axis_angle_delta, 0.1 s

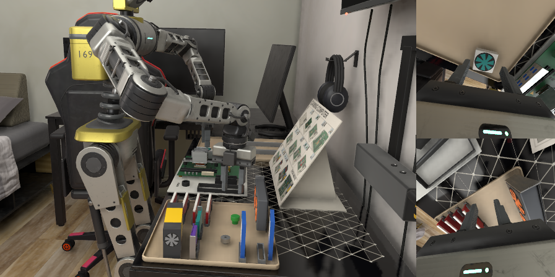R 398 -254 830, 0 0 -100, 95 -32 0, 37. L 280 291 814, 0 -1 -100, 24 -97 1, 67. Base. Camera 392 -1267 1228, -6 97 -25, 100 7 2

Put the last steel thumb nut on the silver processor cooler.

right position: -0.4 -6.4 -0.7; rotation: 0.00 0.00 1.00 23.0
left position: 0.0 0.0 0.0
base: 0.0 0.0 0.0
